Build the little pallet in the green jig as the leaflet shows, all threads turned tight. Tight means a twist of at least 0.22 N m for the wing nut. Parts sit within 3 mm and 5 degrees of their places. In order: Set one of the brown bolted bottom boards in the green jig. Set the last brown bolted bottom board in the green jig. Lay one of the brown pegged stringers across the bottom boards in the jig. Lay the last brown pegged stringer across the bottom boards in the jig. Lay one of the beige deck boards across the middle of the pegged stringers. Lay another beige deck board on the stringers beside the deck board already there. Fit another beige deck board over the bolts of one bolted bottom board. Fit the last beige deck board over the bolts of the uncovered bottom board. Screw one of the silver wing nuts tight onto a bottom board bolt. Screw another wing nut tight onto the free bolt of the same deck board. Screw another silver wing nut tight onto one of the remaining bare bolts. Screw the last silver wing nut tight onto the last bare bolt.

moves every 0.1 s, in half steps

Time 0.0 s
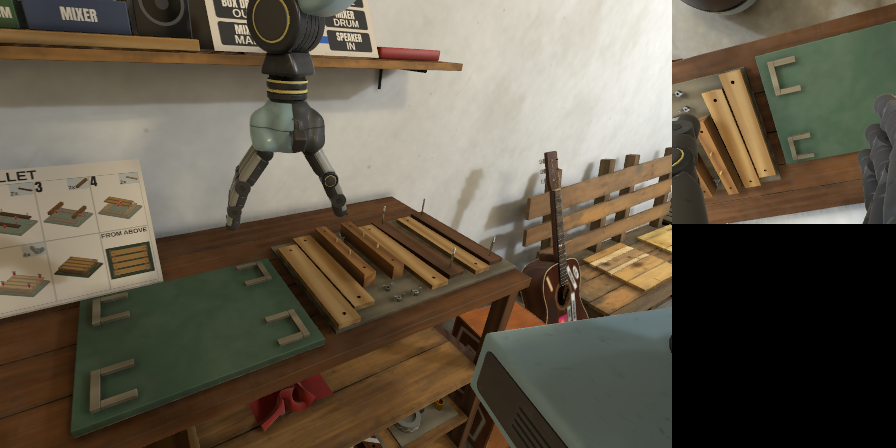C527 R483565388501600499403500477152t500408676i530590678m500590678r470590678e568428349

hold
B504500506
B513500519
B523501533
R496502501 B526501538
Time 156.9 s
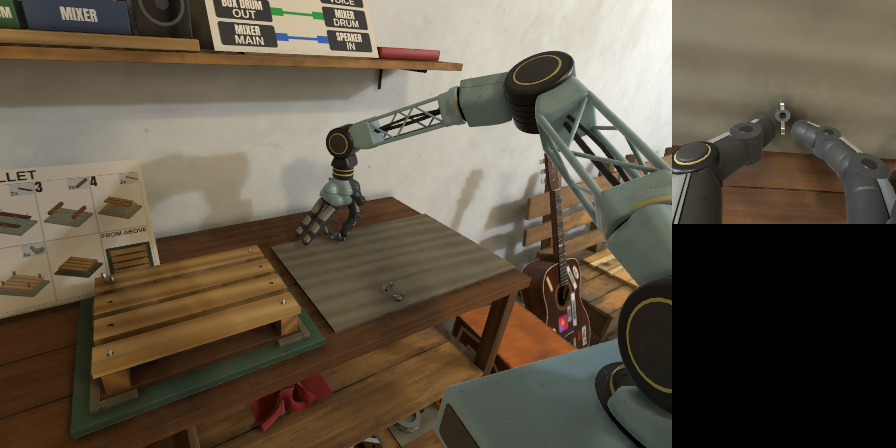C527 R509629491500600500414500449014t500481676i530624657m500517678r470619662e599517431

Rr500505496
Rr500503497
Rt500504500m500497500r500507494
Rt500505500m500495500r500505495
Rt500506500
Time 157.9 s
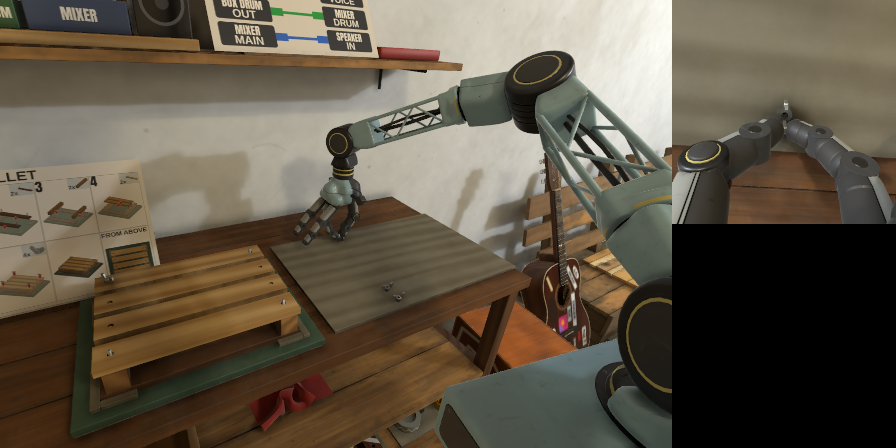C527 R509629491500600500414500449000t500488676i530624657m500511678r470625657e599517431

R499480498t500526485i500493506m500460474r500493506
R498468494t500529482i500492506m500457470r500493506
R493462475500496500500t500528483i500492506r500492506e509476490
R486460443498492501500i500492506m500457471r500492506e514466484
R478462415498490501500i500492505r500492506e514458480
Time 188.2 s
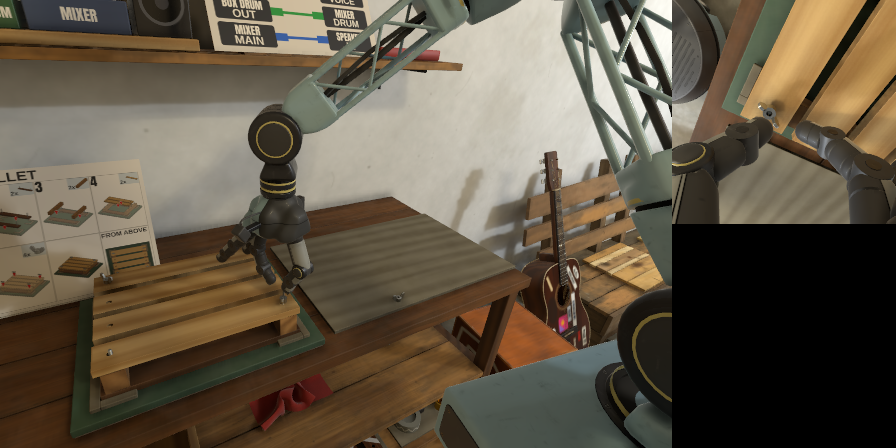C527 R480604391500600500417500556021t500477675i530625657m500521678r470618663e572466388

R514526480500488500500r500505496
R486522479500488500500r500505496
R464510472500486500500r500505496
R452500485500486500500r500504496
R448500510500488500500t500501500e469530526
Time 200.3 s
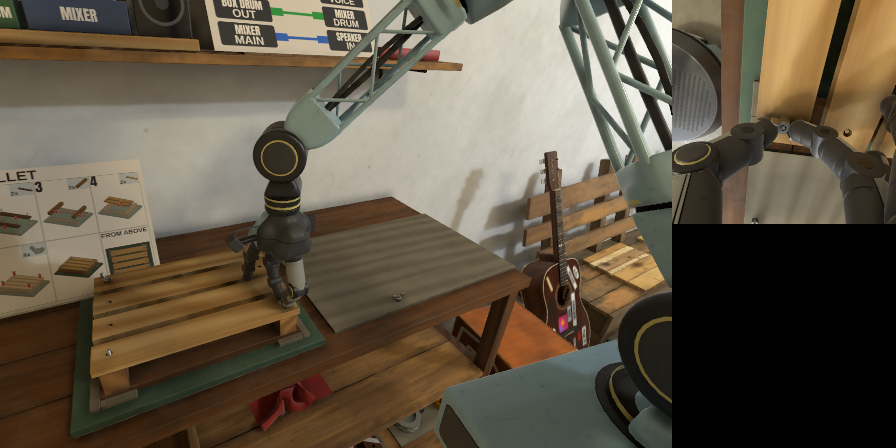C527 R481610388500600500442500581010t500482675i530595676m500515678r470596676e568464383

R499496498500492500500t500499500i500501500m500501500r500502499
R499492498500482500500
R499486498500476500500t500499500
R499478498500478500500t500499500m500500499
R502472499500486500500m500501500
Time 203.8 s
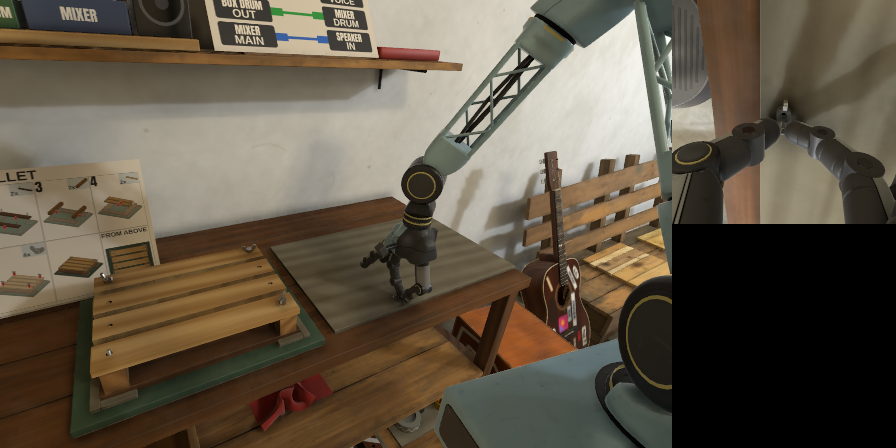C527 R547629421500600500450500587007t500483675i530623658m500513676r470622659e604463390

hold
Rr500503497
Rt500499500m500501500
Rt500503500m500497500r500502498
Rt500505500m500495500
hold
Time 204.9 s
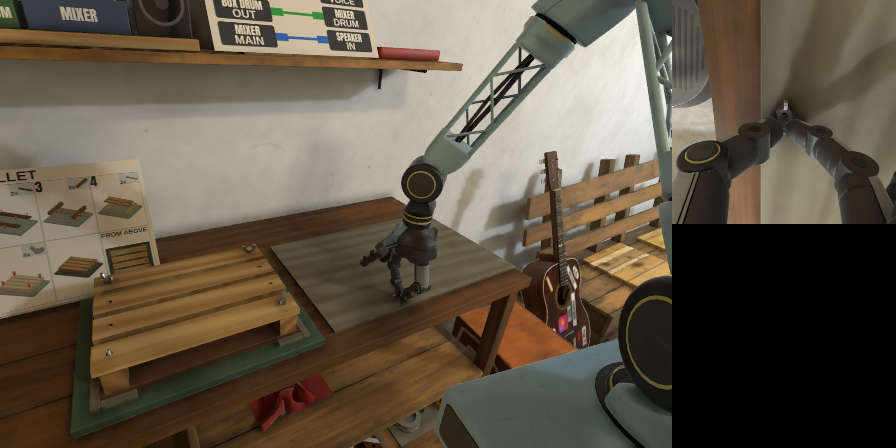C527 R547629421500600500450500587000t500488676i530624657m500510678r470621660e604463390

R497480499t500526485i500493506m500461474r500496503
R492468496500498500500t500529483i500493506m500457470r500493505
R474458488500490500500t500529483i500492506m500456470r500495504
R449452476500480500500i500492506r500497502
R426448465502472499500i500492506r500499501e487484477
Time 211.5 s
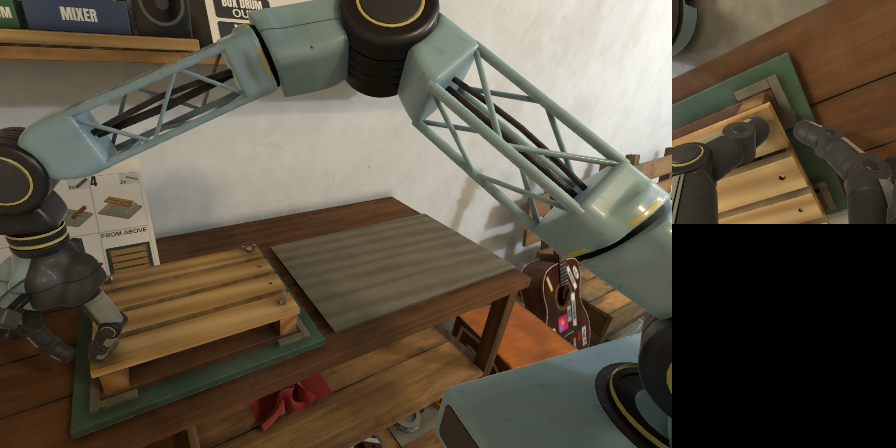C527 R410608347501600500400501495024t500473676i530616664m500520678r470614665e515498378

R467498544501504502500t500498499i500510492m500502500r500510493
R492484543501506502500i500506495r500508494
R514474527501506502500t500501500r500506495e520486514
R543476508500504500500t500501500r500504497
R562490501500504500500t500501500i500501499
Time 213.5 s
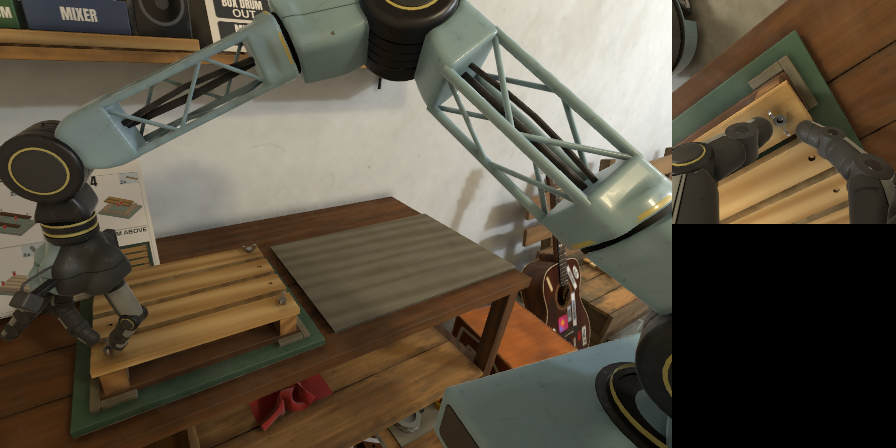C527 R417607353500600500401500513021t500477676i530623659m500521678r470622659e521493380

R478510463500504500500
R459500470500504500500
R447498494500506500500t500501500
R456502531500506500500
R478498551500506500500
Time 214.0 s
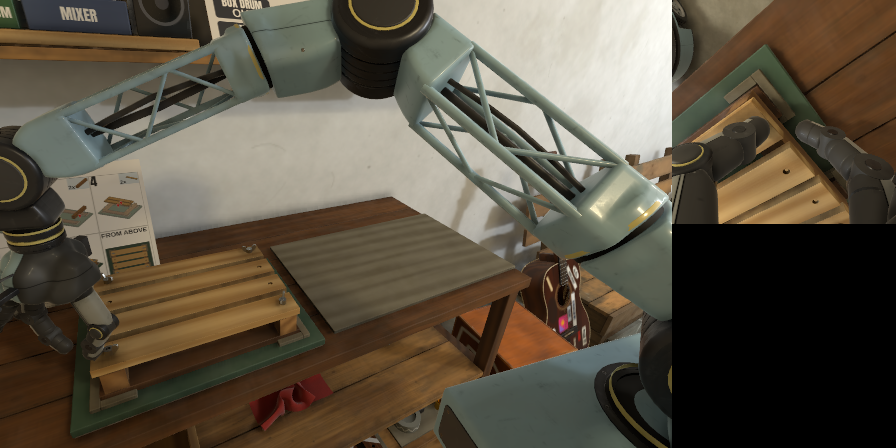C527 R408608351501600500402501518024t500474676i530623659m500521678r470622659e514499376

R501484544501506502500t500503500
R517472524501506502500
R544476497t500501500e536466512
R560492485500504500500
R549514489500506500500t500499500
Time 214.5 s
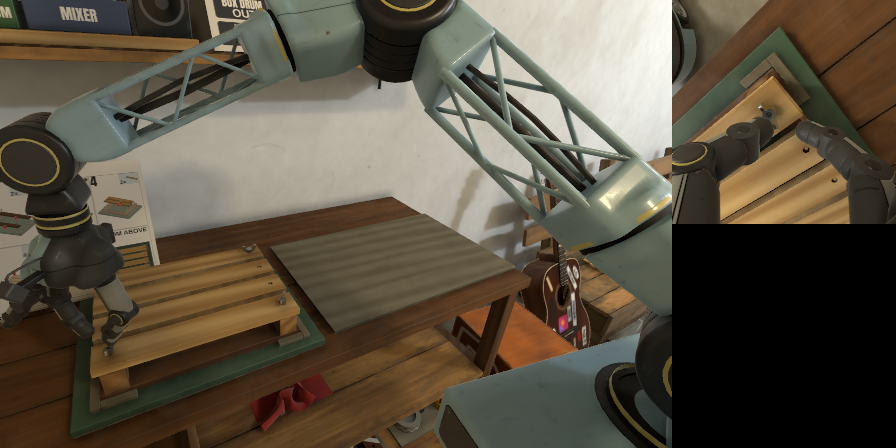C527 R416605354500600501403499522020t500478676i530623659m500521678r470622659e520493379

R522524490
R492522477499504498500t500499500
R474510465499506498500t500499500
R457500475500506500500
R447500500500506500500
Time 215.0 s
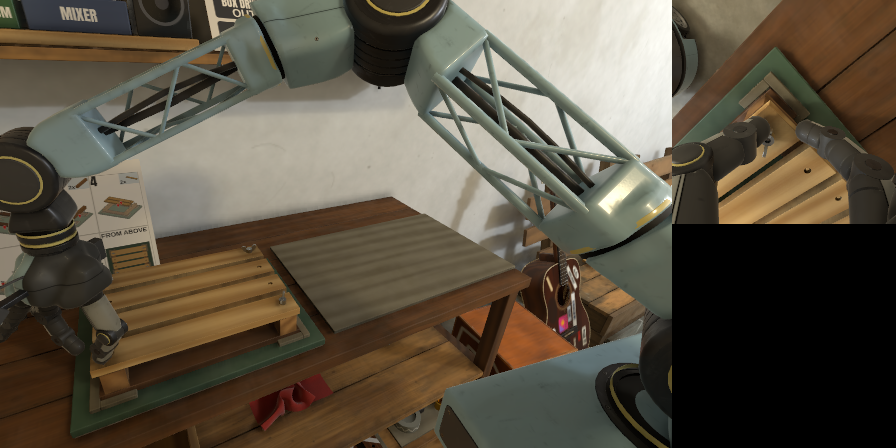C527 R412608349500600501404500527024t500474677i530623659m500521678r470622659e517495376

R460502536
R483498553500504500500t500503499e501518521
R505484543501506502500
R520472520501506502500t500503499
R542476493501504502500
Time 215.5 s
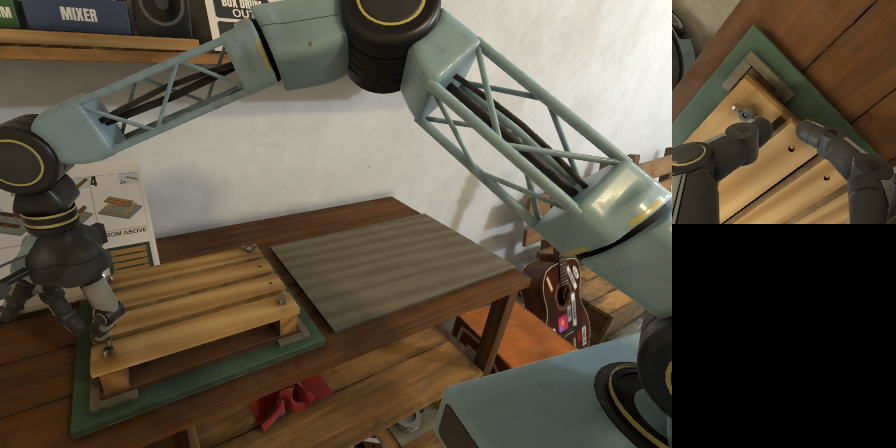C527 R410605356500600500405500531021t500477675i530623659m500521678r470622659e516497378

R558492479500504500500t500499500
R547514483500506500500
R521526486
R490522478499504498500
R470510470499506498500
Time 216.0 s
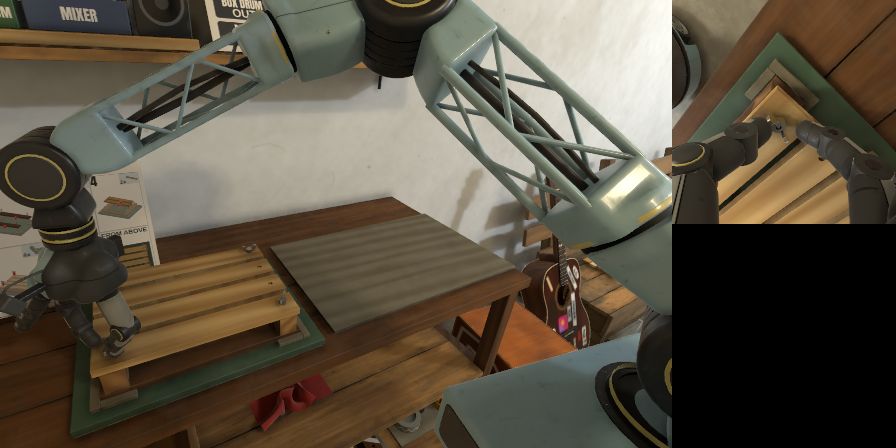C527 R416608351500600500406500535022t500476676i530623659m500521678r470622659e520492377

R453500481500506500500e465530485
R449498506501506502500
R465500538
R488498555500504500500t500503500
R509484543500506500500t500504500
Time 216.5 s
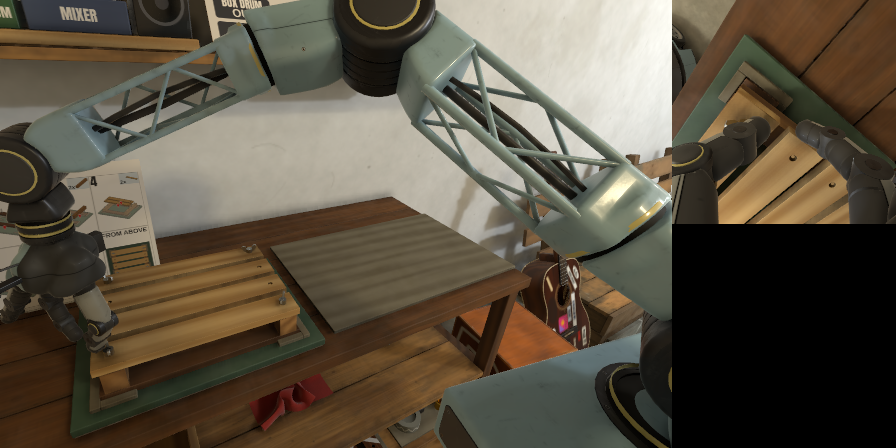C527 R408608356501600500408500540022t500476676i530623659m500521678r470622659e514498376

R521474518500506500500
R542476487501504502500t500501500
R556492471500504500500t500499500
R547514477500506500500
R520526484e504500505
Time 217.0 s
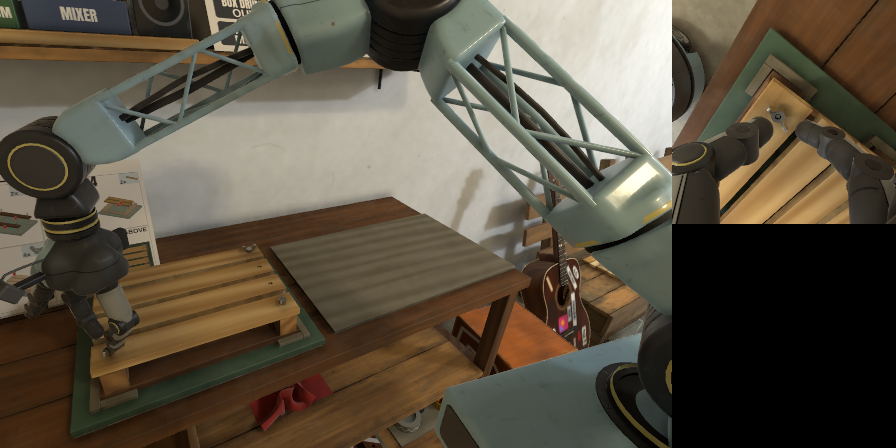C527 R418606354500600501410499544021t500477676i530623659m500521678r470622659e521490376

R488522479500504500500
R467510474499506498500
R452500485
R447500513498506501500
R469500543
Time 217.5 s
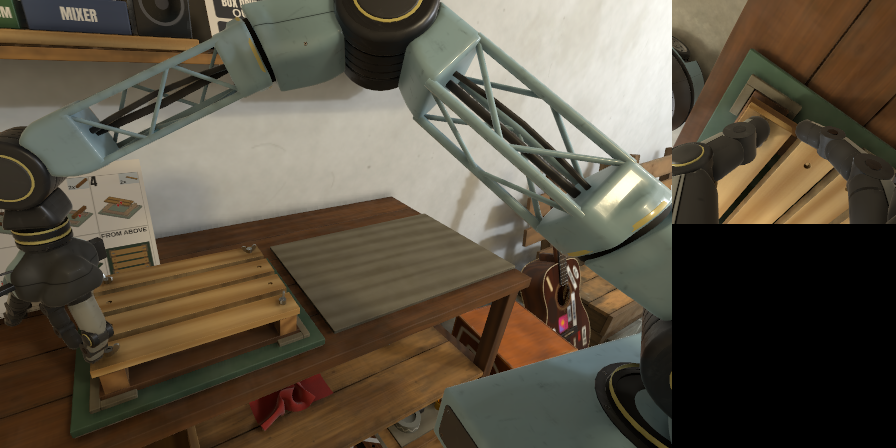C527 R408609352500600500412500548024t500474677i530623659m500521678r470622659e514496374

R494496555501506502500t500503499
R514484539
R523474515
R541478483e530468506
R552488468
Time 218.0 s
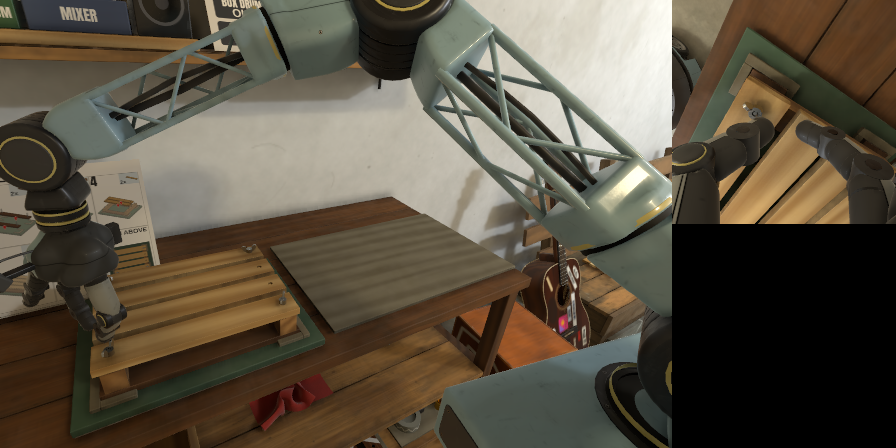C527 R414605356500600500413500550020t500478675i530623659m500521678r470622659e519493377

R542498474t500498501
hold
R501500497
hold
R502502499
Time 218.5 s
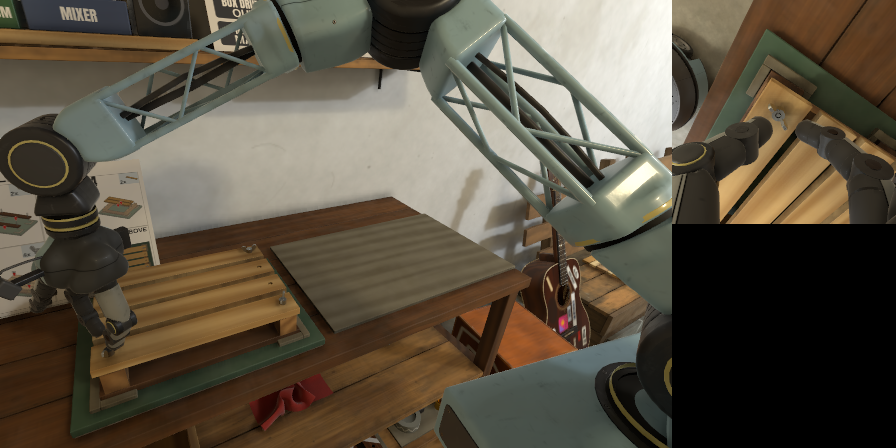C527 R417605354500600500413499550021t500477676i530623659m500521678r470622659e522489377

R501514497
R500526494
R485520482499502498500
R468508476500504500500
R452502492500506500500
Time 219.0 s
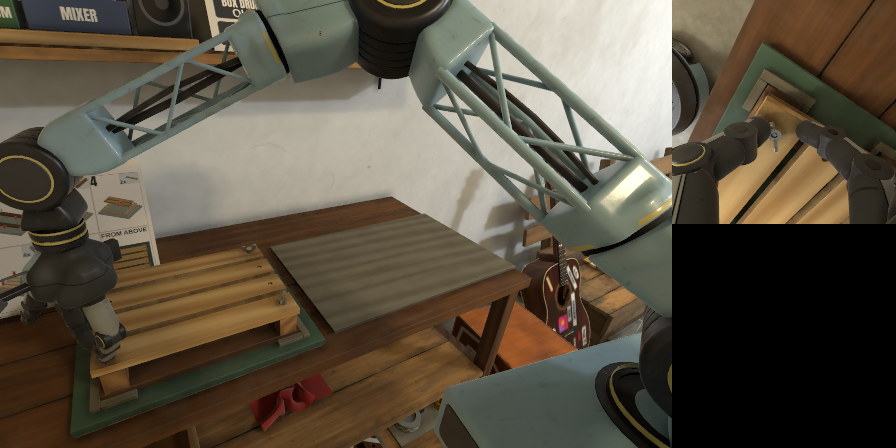C527 R413608350500600500414500551023t500475677i530623659m500521678r470622659e518492375

R450500516500508500500
R472500546500508500500t500502499
R499498556501506502500
R517484541501506502500t500503499e525488521
R526472514501506502500
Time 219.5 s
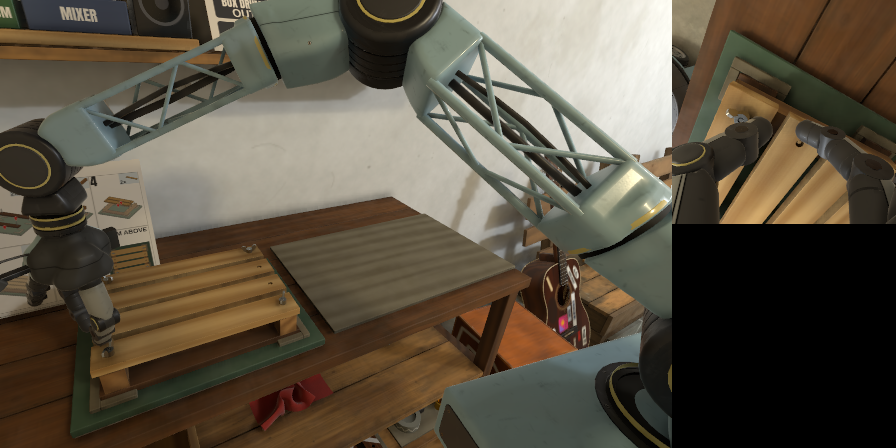C527 R410607359500600500418500557021t500477676i530623659m500521678r470622659e516496376

R540478481500506500500
R550490463500506500500
R540512469500506500500t500498501
R515526484500506500500
R486522484499506498500
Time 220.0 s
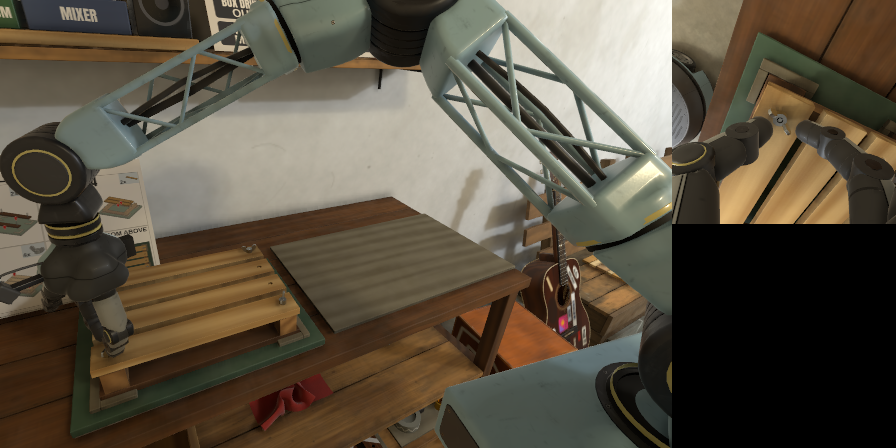C527 R418608353500600500421500561021t500477676i530623659m500521678r470622659e521488375

R463510479499506498500t500499500
R450500497500506500500e465534491
R453500523500508500500e474536503
R477502549500508500500
R505498556501506502500i500502498m500498500r500502498
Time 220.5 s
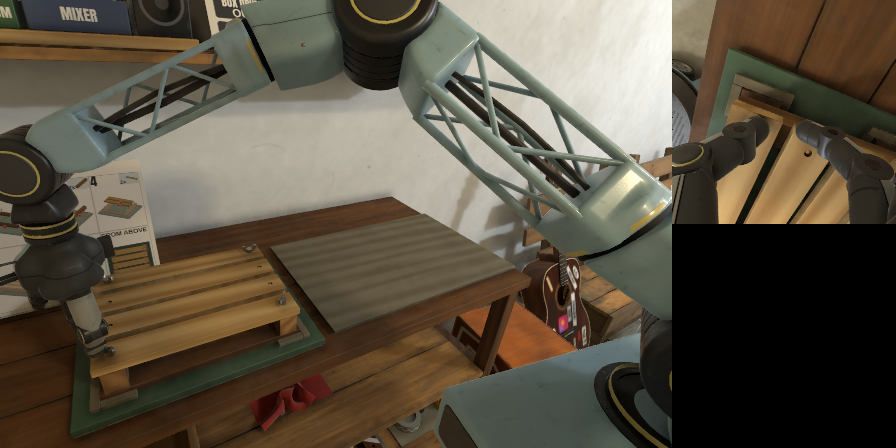C527 R409609357501600500425501566024t500474676i530623659m500521678r470622659e514496374

R520484537t500503499m500498499
R527472509i500501499r500501499
R537478467500500500500t500501500i500501499m500498500
R546490445i500501499m500499500r500501499
R534500454i500501499
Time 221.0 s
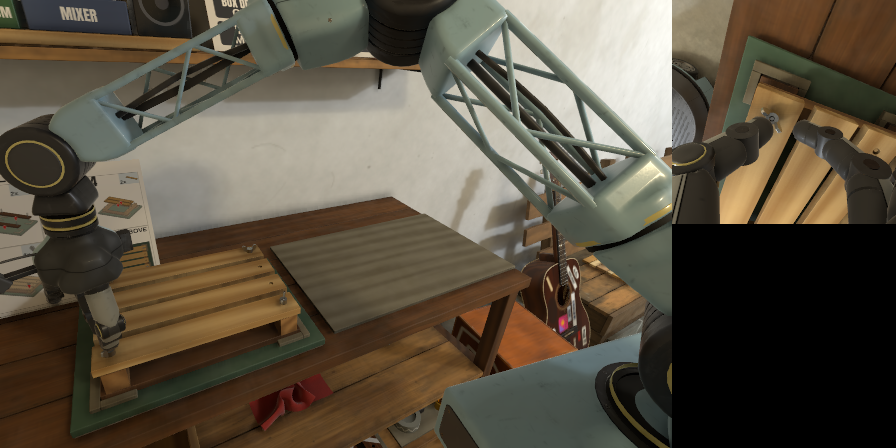C527 R417605353500600500426499567018t500477676i530621660m500519678r470620661e520488374

Rt500501500i500501499m500499500
Ri500504496r500505496
R501500502t500501500m500500501
R502502499t500503499i500504497m500496499r500503497
R503518501t500502500i500504496m500499500r500502498e495512510
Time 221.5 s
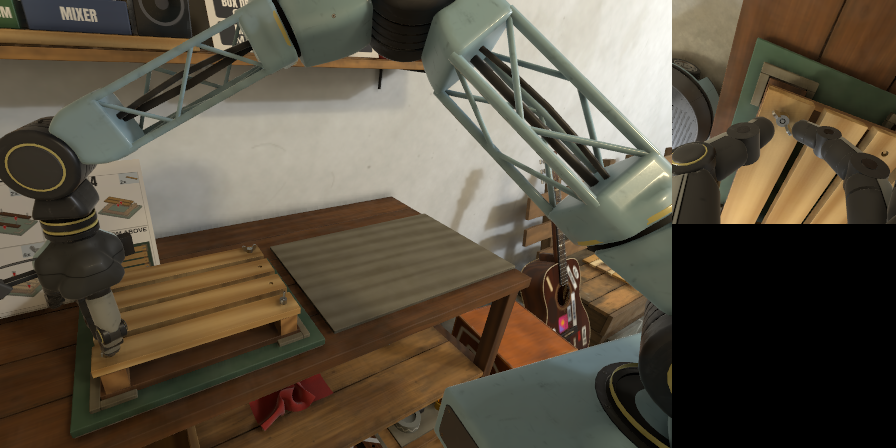C527 R418605352500600500425500567015t500479675i530622660m500517678r470623658e521487373

R503532501500504500500t500507498i500502498m500489496r500499501
R503528503500530500500t500500501i500502498m500501501r500501499
R503510501500558500500t500502499m500497499
R502500499498582501500t500511496i500496503m500484493r500497503
R501502502498594501500t500520491i500493506m500468483r500493506e496482465
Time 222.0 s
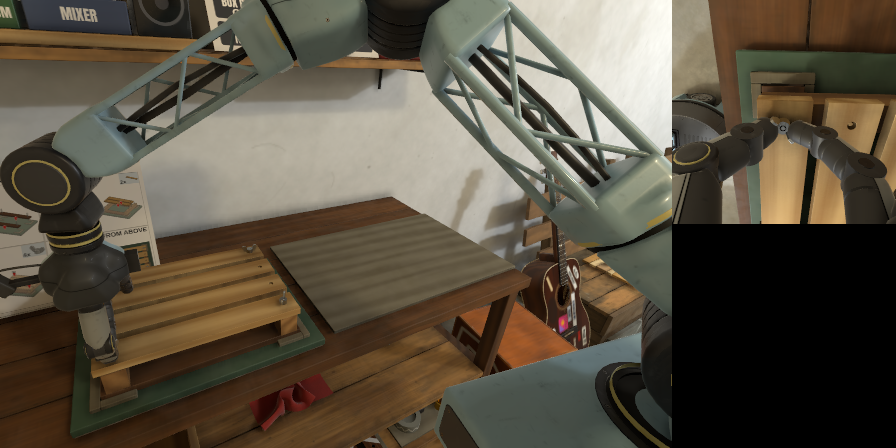C527 R418610353500600500461500592007t500483675i530621659m500513676r470623659e519486370

R500500500500598500500t500522489i500492506m500465480
R502500499500598500500t500521490i500492506m500470483r500492506
R499502498500598500500t500515494i500492506m500476487r500492506e495482462
R501502497500600500500t500510497i500492505m500480490r500492506
R499504498500600500500t500491505i500499500m500507504r500498501
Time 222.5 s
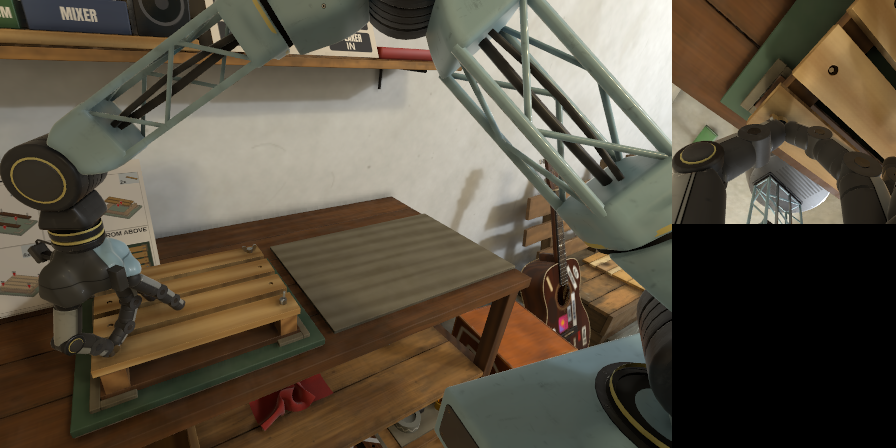C527 R419609353500600500546500589000t500490672i530609669m500508675r470611668e518481360

R499504498500600500500t500497502i500512491m500499500r500510492
R497506499500596500500t500501500i500506497m500491497r500504497e491490463
R496506501500590500500t500501500i500494504m500489496r500495503
R496506501500578500500t500498501i500492506m500493497r500492506
R497506503500564500500t500496502i500493505m500495499r500492505e489494457
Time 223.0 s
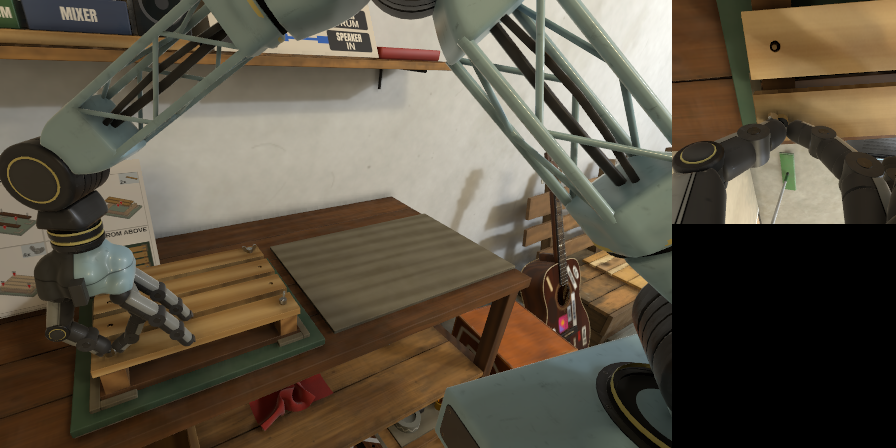C527 R419609352500600499595500533000t500490672i530610668m500513677r470610668e517478350

R495506504502542499500t500495502i500495503m500497499r500494504
R496506506502520499500t500494502i500498501m500497499r500497501
Ri500501499m500497499r500501499
Rr500504497
R498500501500500500500t500497502i500500499m500491497r500502499
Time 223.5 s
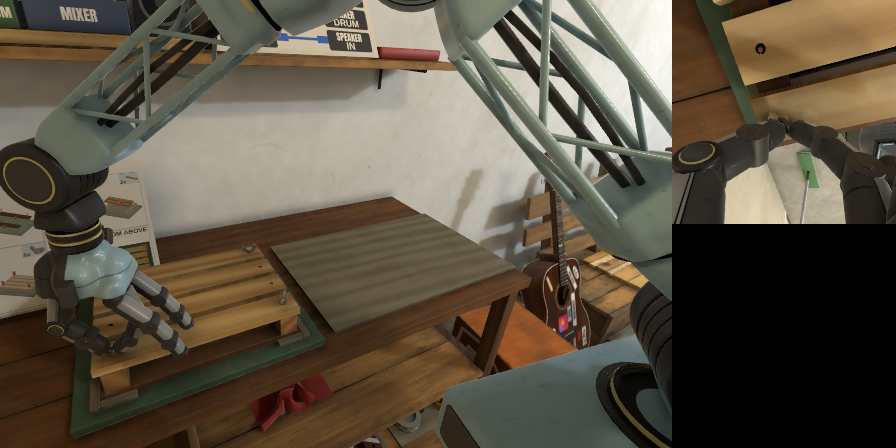C527 R419609351500600500598500520002t500489672i530609669m500515678r470608669e516477346

Rt500499501i500495503m500489496r500495503
R498502501i500492504r500492505
Ri500492505r500492505
Ri500492504r500493504
R500500500
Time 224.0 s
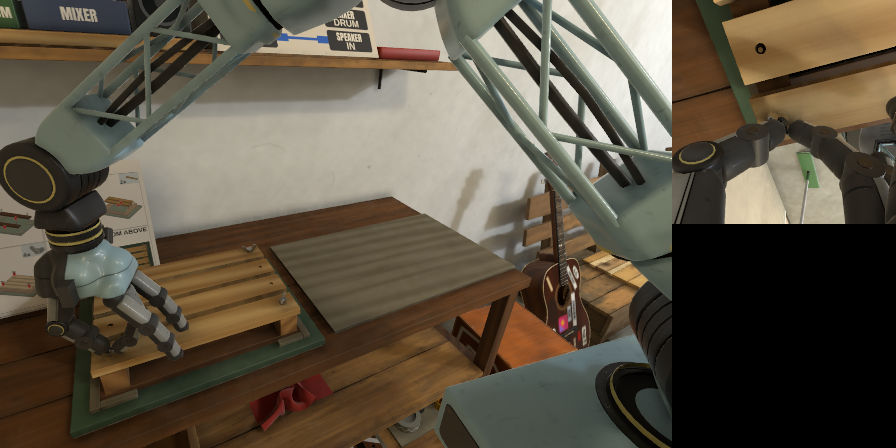C527 R419609352500600500598500520002t500489672i530598675m500514678r470599675e516477346

Ri500495502
hold
Rr500498501
R500500500
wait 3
R497504503500496500500
R496508506500490500500t500497501i500507497m500494497r500507496e492506495
R496502508500480500500t500492503i500517491m500502499r500520488e494502489
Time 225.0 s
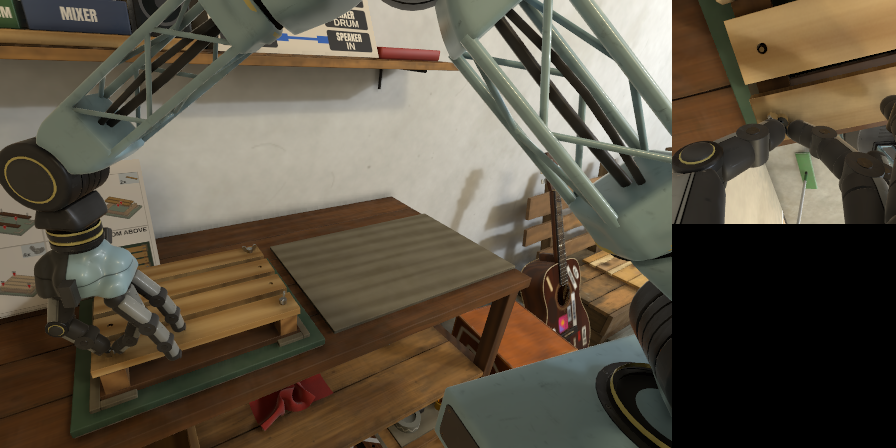C527 R419609352500600500597500523001t500489672i530596675m500514678r470597675e516477345

R496494506500474500500t500488503i500522487m500506500r500520487
R498484505500478500500t500487504m500507501r500516489
R499476504500484500500t500491503i500514489m500504501r500513490
R500468500t500494501m500504500
R502462499500496500500t500494500m500506500
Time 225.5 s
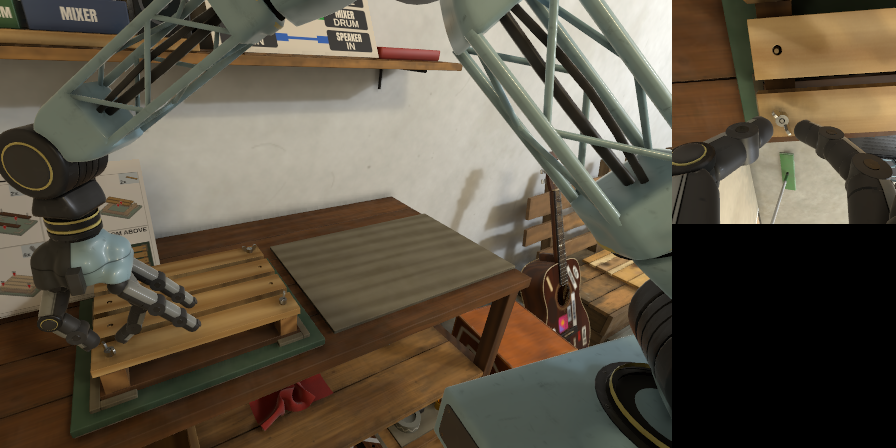C527 R419604352500600500592500538020t500477676i530622659m500520678r470624658e518475345

R502448495500496500500t500492500m500509500
R507432489502494499500t500490500i500501499m500511500
R513420476502488499500t500489500m500511500
R521420465499482498500t500488500m500511500
R524428460499480498500t500490500m500509500
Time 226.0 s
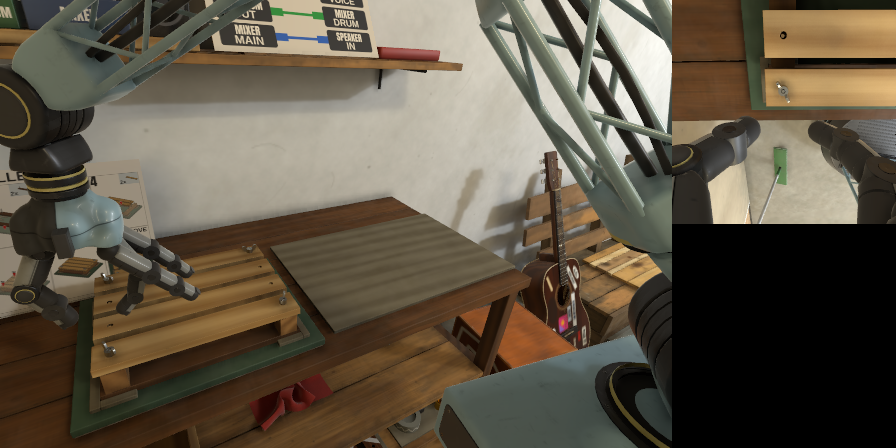C527 R421588348500600500589500546048t500464676i530624657m500535678r470625657e525467341

R523440464500480500500
R517460470500484500500
R510474481499490498500m500501500
R505488490
R501496496499498498500
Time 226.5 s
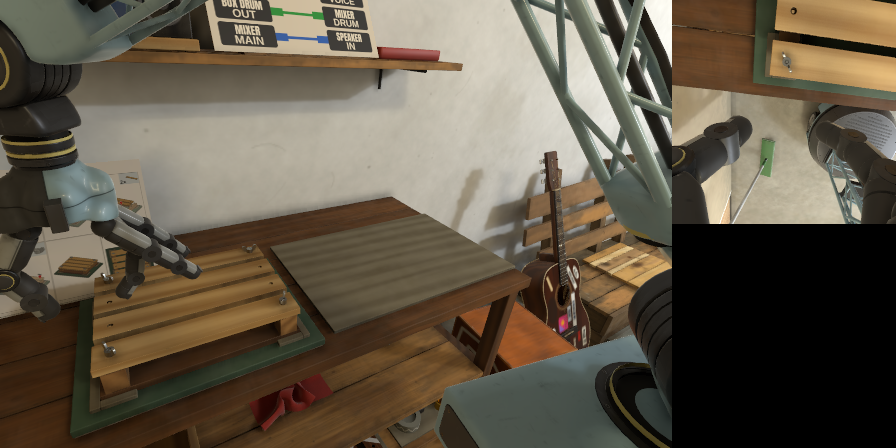C527 R425578342500600500583500556060t500457676i530624657m500541678r470625657e531462338

R502500499
hold
hold
hold
hold
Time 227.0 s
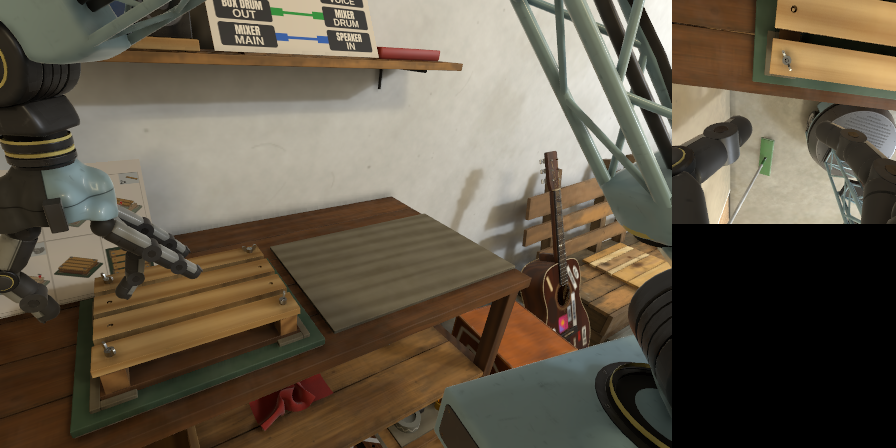C527 R425578341501600500583499556060t500457676i530624657m500541678r470625657e531462338

hold
hold
hold
hold
hold
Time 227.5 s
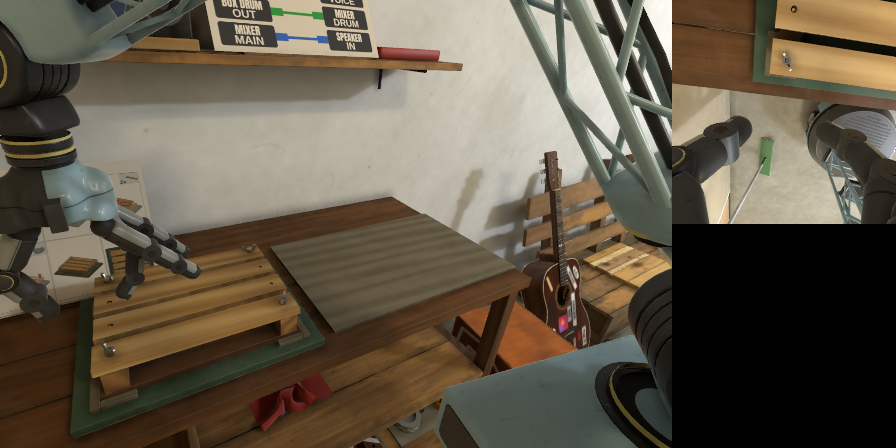C527 R425578341501600500583499556060t500457676i530624657m500541678r470625657e531462338

done
